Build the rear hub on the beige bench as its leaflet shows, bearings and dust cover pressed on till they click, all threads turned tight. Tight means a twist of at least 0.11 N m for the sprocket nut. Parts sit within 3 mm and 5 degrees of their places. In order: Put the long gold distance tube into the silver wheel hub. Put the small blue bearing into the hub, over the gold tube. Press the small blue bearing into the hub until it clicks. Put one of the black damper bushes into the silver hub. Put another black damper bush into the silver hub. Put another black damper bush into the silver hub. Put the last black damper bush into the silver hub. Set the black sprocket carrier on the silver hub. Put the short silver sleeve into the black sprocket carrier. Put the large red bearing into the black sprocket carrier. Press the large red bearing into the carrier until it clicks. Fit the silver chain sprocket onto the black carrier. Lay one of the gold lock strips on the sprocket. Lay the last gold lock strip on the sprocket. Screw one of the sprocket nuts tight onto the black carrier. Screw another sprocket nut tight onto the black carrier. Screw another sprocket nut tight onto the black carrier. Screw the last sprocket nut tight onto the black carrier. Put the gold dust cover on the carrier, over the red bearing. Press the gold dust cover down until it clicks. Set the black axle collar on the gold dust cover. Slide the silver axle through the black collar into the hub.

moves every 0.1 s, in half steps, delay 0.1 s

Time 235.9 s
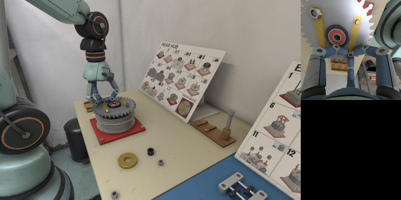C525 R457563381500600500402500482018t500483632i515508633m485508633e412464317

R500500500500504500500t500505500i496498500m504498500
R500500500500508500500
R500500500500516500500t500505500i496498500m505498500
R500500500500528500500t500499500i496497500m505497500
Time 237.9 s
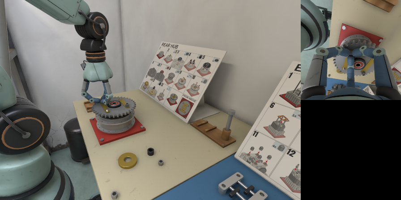C525 R457563381500600500599500511008t500488632i510507632m489506632e412464317

R498498499500606500500
R498498499500590500500
R498498499500574500500
R498498499500564500500
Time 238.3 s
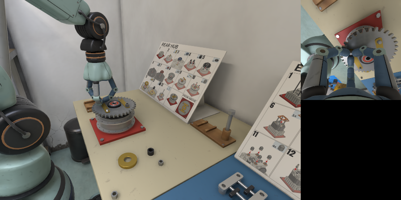C525 R457563381500600500583500445008t500489632i510507632m489506632e412464317

R498498499498558499500
R498498499498554499500
R498498499500554500500
R498498499500556500500i481487481m521489480
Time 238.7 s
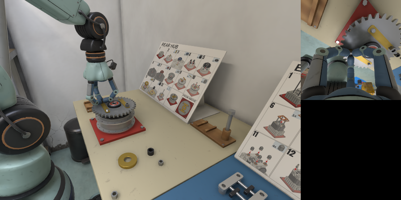C525 R457563381500600500553500415008t500489632i510507632m489506632e412464317

R498498499500554500500
R498498499500554500500
R498498499500556500500
R498498499500556500500
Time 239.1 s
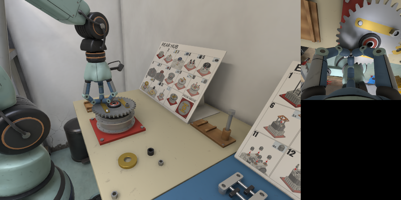C525 R457564381500600500513500401008t500488632i510506632m489506632e411464317

R498498499500554500500
R498498499500556500500
R500498500500556500500
R500498500498552499500
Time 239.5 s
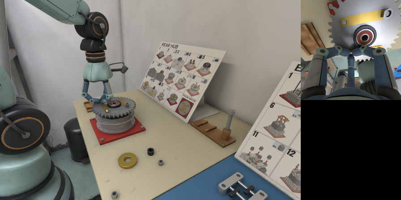C525 R457563381500600500473500404008t500488632i511506632m490507632e411464317

R500498500500532500500
R500500500500514500500
hold
R500500500500500500500
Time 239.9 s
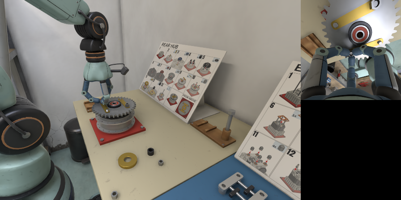C525 R457563381501600500459500409009t500488632i512505633m491508632e412464317

Rt500515488m519486480
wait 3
Rt500514489i480490482m518487482
Rt500507496i490495493m509493493
Rt500499500i500500501m499500500
Rt500497500i502501500m498501500
Rt500495500i504502500m496502500
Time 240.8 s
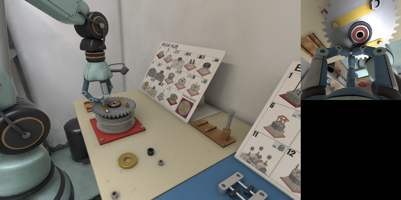C525 R457563381501600500459500409010t500487633i513505633m490508633e412464317

Rt500494499i504504499m494502499
Rt500496500m495501500
Ri501502500m497500500
hold
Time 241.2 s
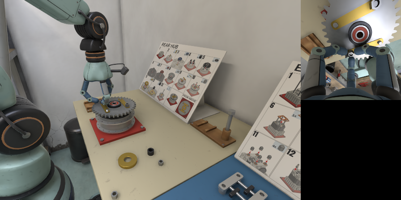C525 R457563381501600500459500409022t500481633i517509632m484510632e412464317

hold
R500486500t500499500i501501500m498501500
R504474498
R523468491
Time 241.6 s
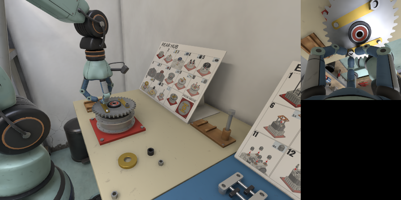C525 R457561381501600500459500409023t500480633i517510633m483510632e411464316

R550470482t500499500m499500500
R575482472
R590494464500496500500
R596504456500472500500
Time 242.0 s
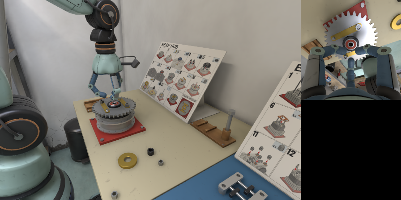C525 R471556375500600501460501408025t500480633i517510633m482510632e407463326

R593510451498444499500
R583512447498422499500
R571512445500410497500
R561512442500406497500
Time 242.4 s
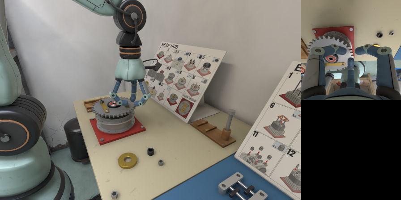C525 R489558364500600501512501401025t500480633i518510633m482510632e414462339

R554514441500404497500
R547514440500402497500
R542514439498404499500
R541518435498402499500
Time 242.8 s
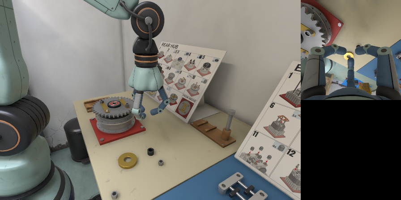C525 R500561351500600501574501433025t500480633i518510633m482510632e421463344

R535524435498404499500
R531532434500406497500
R529538436500408497500
R522546450498422499500
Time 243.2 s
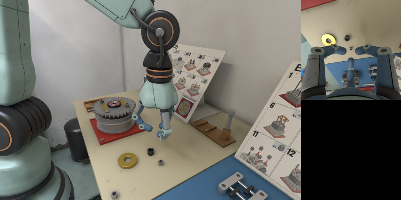C525 R507567337500600501600500496025t500480633i518510633m482510632e431464346

R515546468498442499500
R507536485498462499500
R502524494498478499500
R500512500498490499500
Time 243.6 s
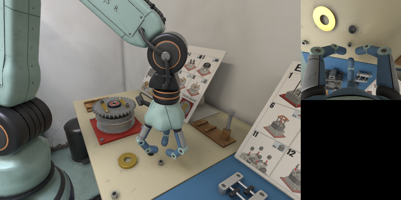C525 R509575332500600501596499528025t500480633i518510633m482510632e438465345

R500504500
hold
hold
R496512499
R494524498499500502500
